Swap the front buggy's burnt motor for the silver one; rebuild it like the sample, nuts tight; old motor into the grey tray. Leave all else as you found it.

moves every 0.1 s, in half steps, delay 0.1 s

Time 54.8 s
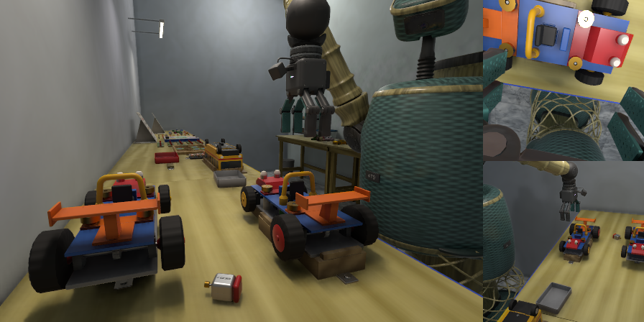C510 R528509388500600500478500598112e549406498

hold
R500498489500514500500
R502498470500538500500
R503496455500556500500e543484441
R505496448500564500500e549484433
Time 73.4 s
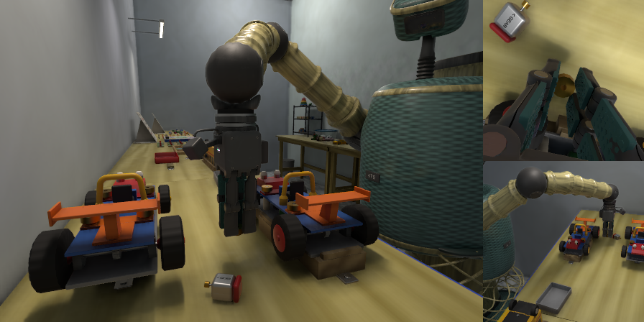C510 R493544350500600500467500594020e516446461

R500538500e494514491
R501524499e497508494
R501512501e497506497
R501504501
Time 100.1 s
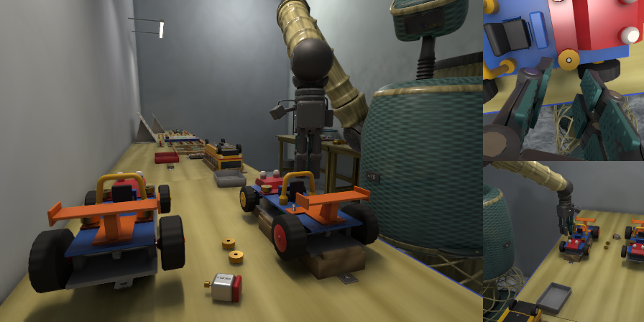C510 R532529393499600500512500599033e540411497

R500520503
R500522500
R499520499
R500514500
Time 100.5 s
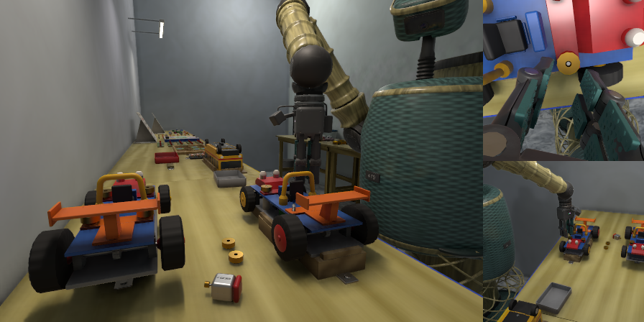C510 R531532393499600500512500599033e540412496

hold
hold
R500500500500500500467
hold
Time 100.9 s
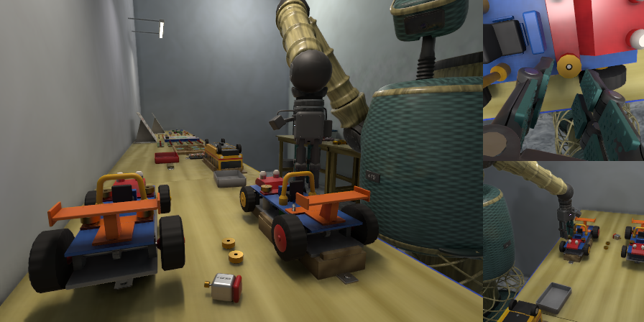C510 R531534393499600500512500599033e539412495

hold
hold
hold
hold
R501500504500486500500
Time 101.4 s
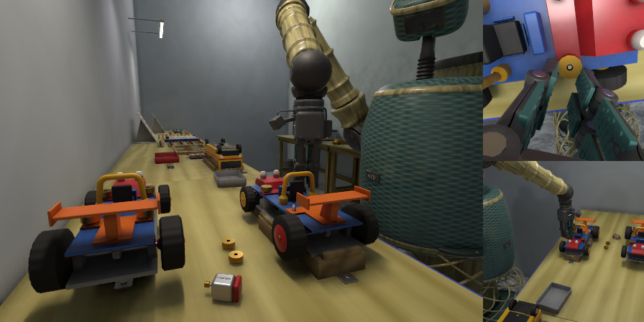C510 R531534393499600500512500599022e539412495

R501500507500472500500e476516518
R500500508500466500500
R500500508500464500500
R499500507500464500500
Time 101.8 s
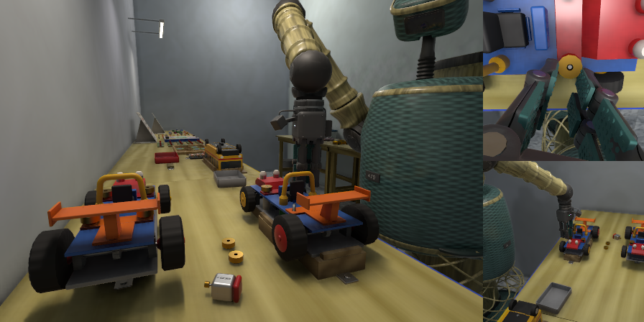C510 R531534394499600500495500600022e536415497

R499500507501466499500e473522518
R499500507501466499500
R497500506500470500500
R499500504501480501500
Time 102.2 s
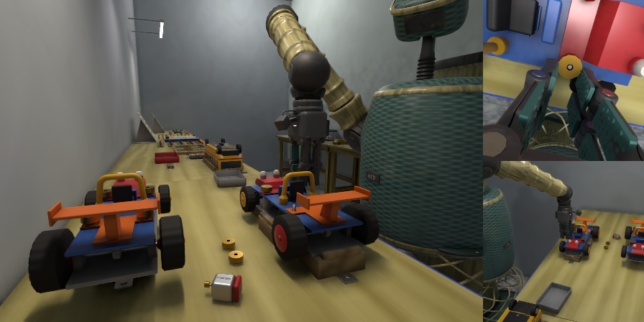C510 R531534395500600500467500594022e530419502

R500500503501490501510e489508506
R499500501500498500507
hold
hold
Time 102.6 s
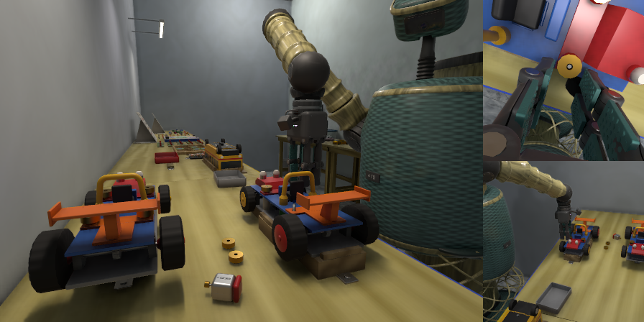C510 R531534396499600499461500592029e528421503

hold
hold
hold
R500484500500506500500
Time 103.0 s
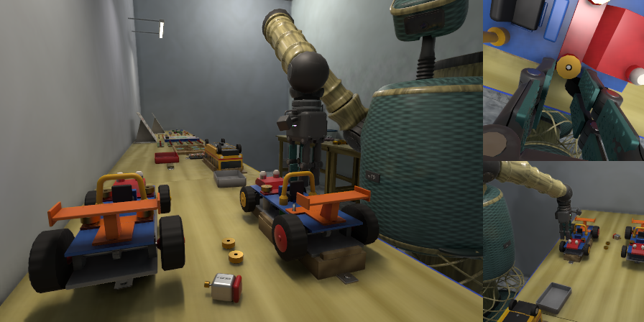C510 R531534396499600500461500592029e528421503

R500468500500516500512
R500464500500534500500
R497472497500552500522e542466492
R494478494500560500500e543468486
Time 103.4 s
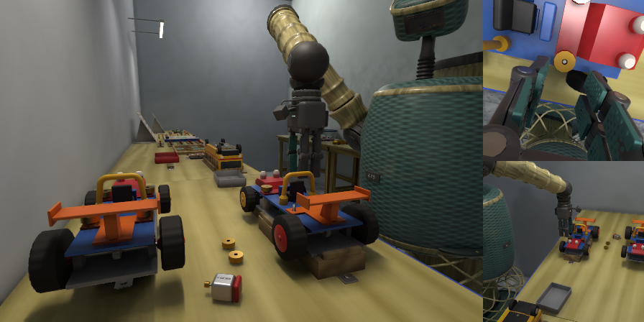C510 R531528396499600500479500598048e533417504

R489482494500562500510e543470483
R483488494500562500500e541472479
R482492493500562500510e540474475
R479498490500560500500e537478469
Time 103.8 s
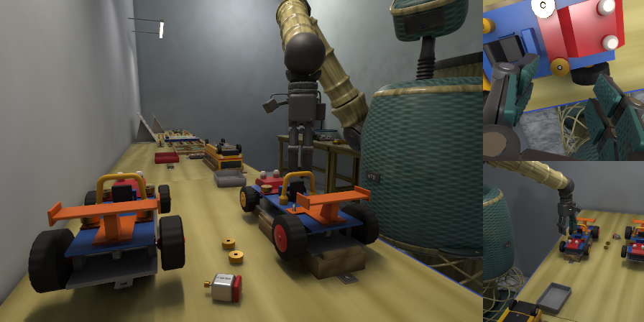C510 R528525395499600500525500597065e542410500

R475502488500560500510e536482465
R472506488500560500500e531484464
R472506488500560500510e531486461
R475510488500560500500e533486459
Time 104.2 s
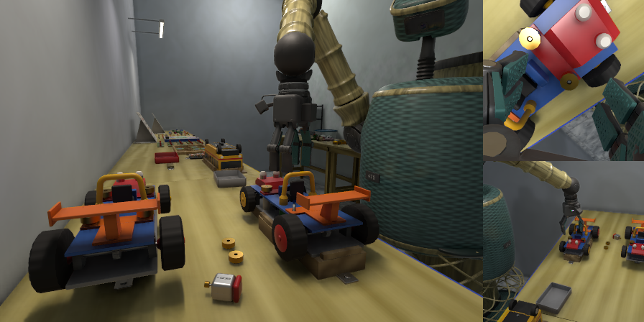C510 R521526392500600500570500571092e551405491

R480516491500560500509e533488456
R486518494499558501500e533490459
R493520499500552503500e531492463
R497514500500530500500e520496478
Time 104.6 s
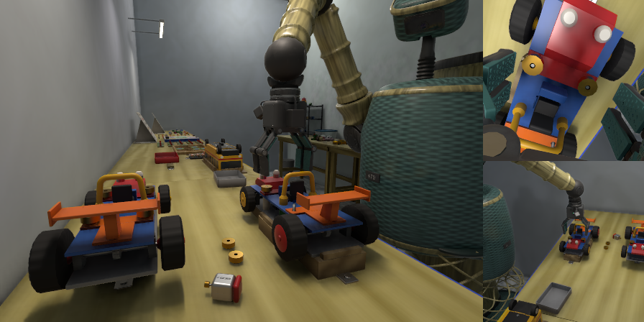C510 R518529391500600500592500539101e556404484

R499504499500510500500e509498492
hold
hold
R500510500
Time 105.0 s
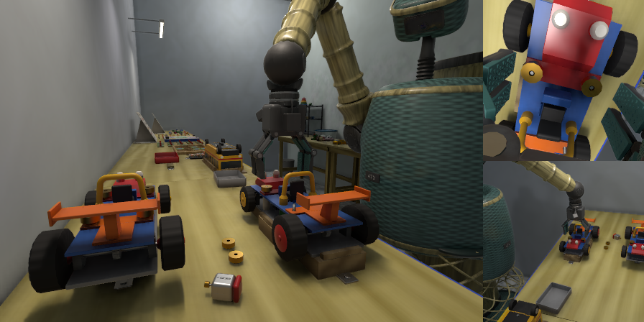C510 R518530391499600500595501530101e558403481

R497522500
R497526500
R499522499
R500518500
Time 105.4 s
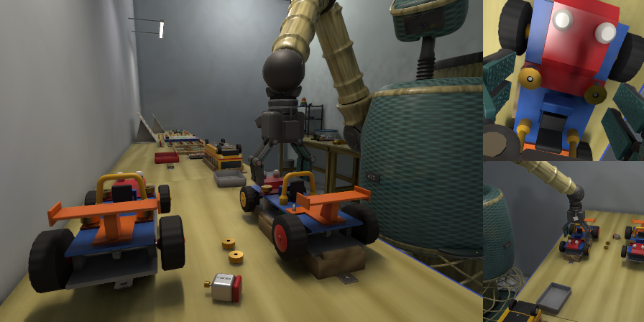C510 R517535391499600500595500531101e557405478

R500516500
R496510499
R490504501
R487500518e487500518
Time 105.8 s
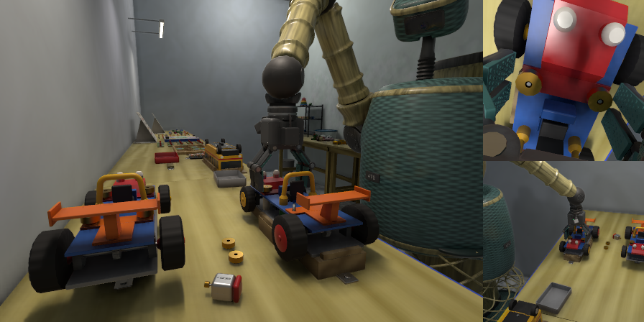C510 R516538391499600500595500531101e556405477

R487500535
R497500534
R513498516
R521498485
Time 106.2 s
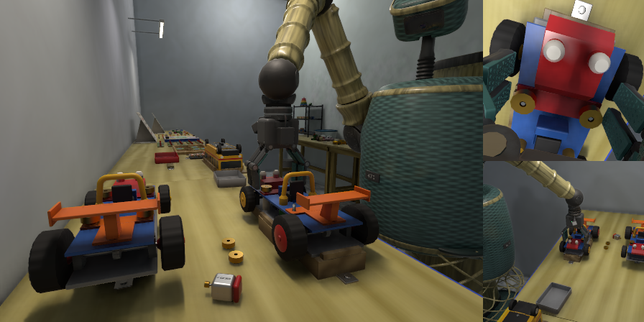C510 R516538396500600500595501531101e555404481

R522500462
R522502451500498500500e502508465
R517500452e499510467
R502498467e493510479
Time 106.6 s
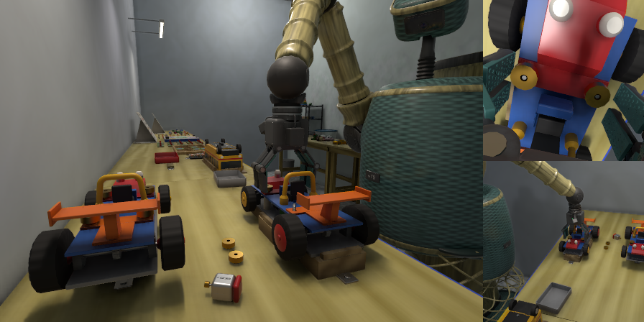C510 R519538387499600500595501531101e557405474

R487500487
R479500515
R480500537
R481498547
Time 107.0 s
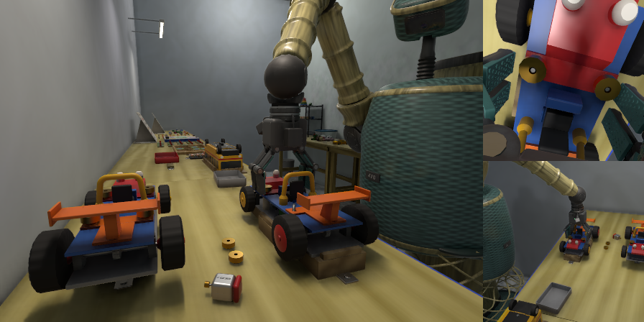C510 R517538389500600500595500531102e556406476

R481498547e494494540
R497500534
R513500516
R521500485
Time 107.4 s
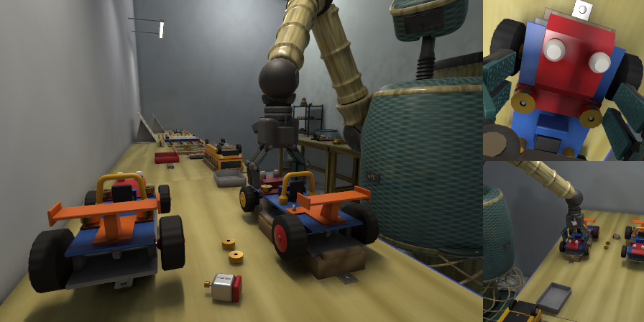C510 R516538396499600499595501531101e556404482

R522500462
R520500452e503508463
R519500453e499510467
R503500466
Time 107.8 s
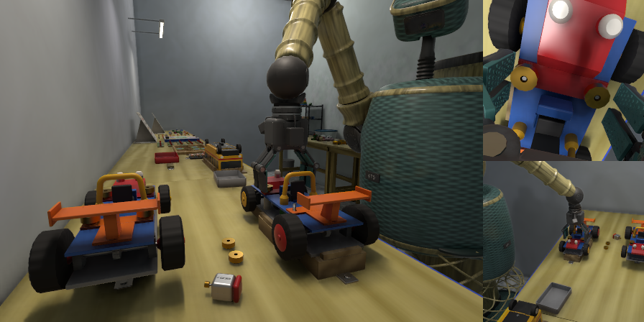C510 R519537388499600500595501531101e557405475

R487500484
R479500513
R480500537
R480498548e491494540
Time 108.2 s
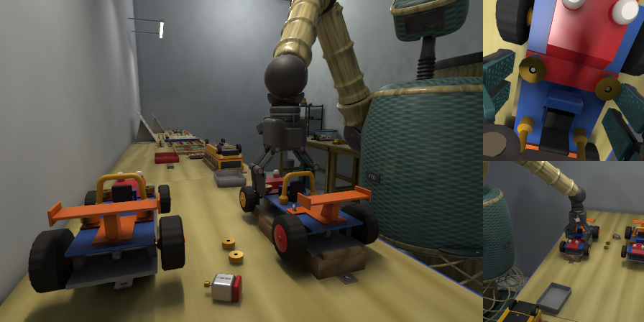C510 R517538389499600500595501531102e556406476

R483498548e493494541
R497500534
R513498513
R521500485
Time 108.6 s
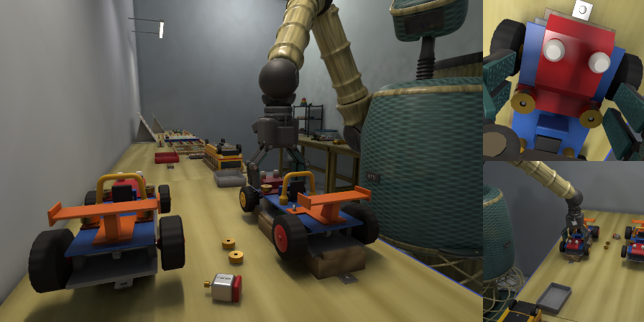C510 R516537396499600499595501531101e556404482

R522500462
R520500452
R519500453e500508466
R503500466e489510480
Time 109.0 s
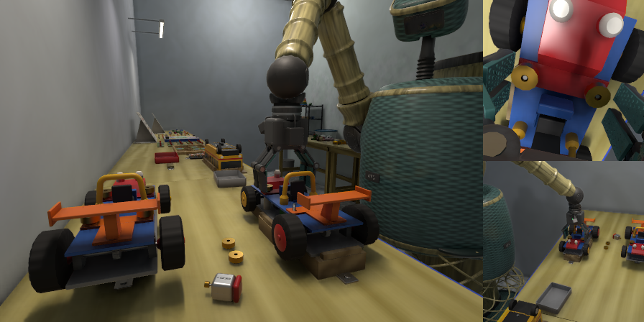C510 R519537389499600500595501531101e558404476

R486500486
R480500514
R481500538
R480498548
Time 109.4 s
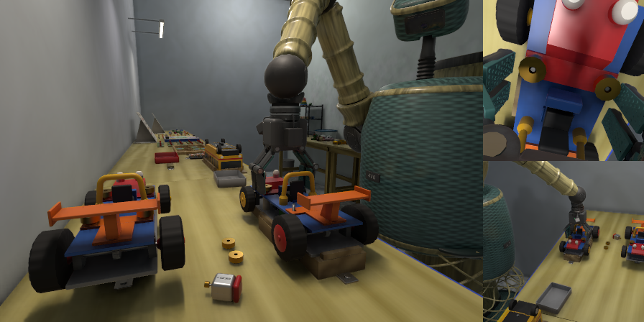C510 R517538389499600500595501531102e556405476

R481498547e493494538
R497500534e500494528
R514500514e508494511
R521500485e510498487
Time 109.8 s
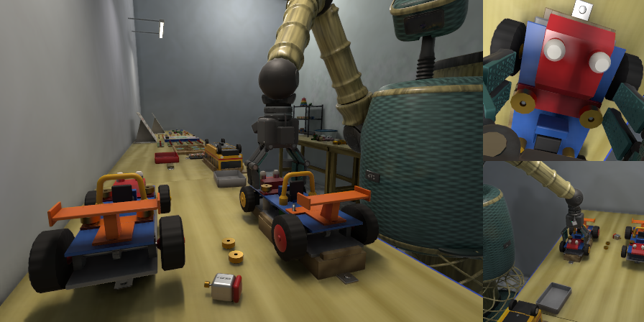C510 R516537396499600499595501531101e556404482

R520498461e509504469
R520500452e505508462
R519500453e502508465
R502500467
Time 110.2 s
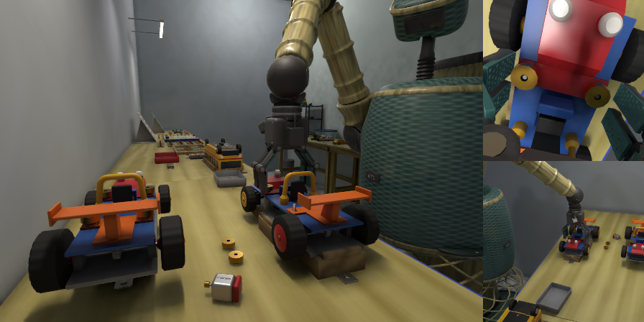C510 R519537389499600500595501531102e557405476

R486500486
R480500514
R481500538
R480498548e491494540
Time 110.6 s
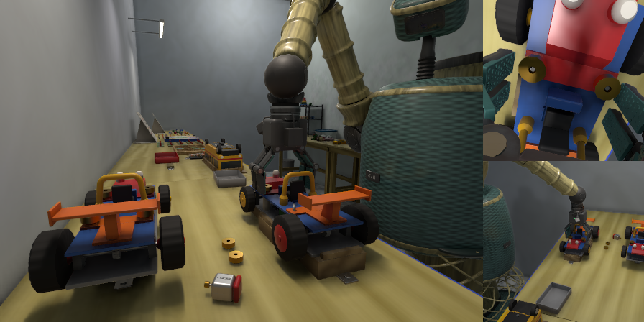C510 R517537388500600500595500531102e556406474

R481500547e491496540
R487500530
hold
hold
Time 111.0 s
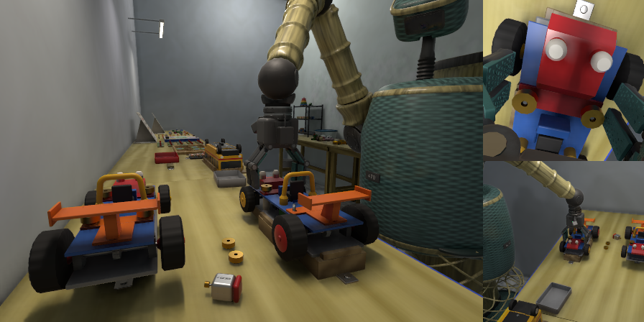C510 R515537396500600500595501531101e555405481

hold
R507498501
R517498503
R521500485
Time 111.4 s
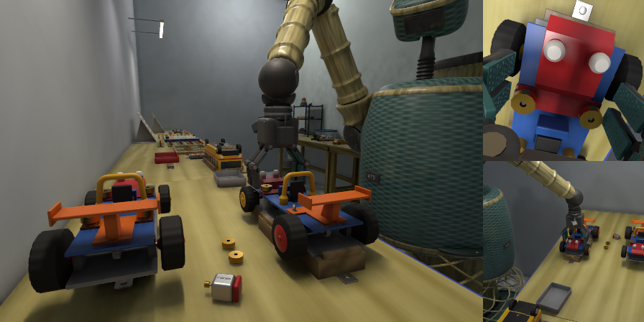C510 R516537396499600500595501531101e555405482

R520500461
R520500449e503508463
R519500453e499508467
R503500469e493510479
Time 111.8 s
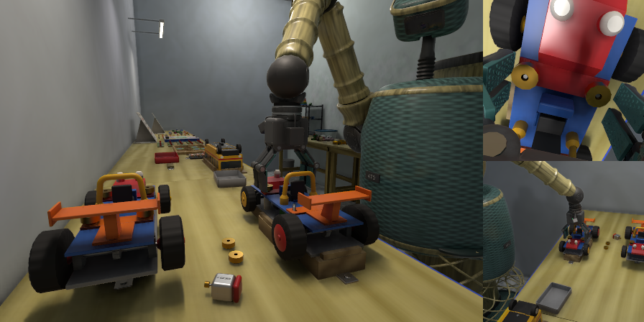C510 R519537387499600500595501531101e558405475

R487500487
R480500514
R480500537
R480498548
